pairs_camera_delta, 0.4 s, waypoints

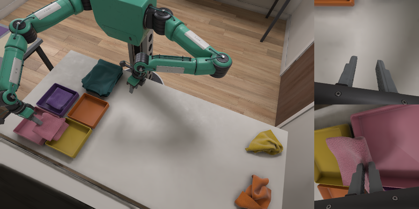R -640 97 1014, 27 60 75, -87 -18 46, 8. L -132 -88 1046, -28 52 80, 51 -63 59, 35. Base. Camera 1049, 4 -50 -86

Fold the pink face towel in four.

R: position x=-30 y=-9 z=+12 rotation rx=-1.1 ry=+2.3 rz=-1.4 grip=-2 | L: position x=+0 y=+0 z=+0 | base forward=+0 left=+0 turn_left=+0.0
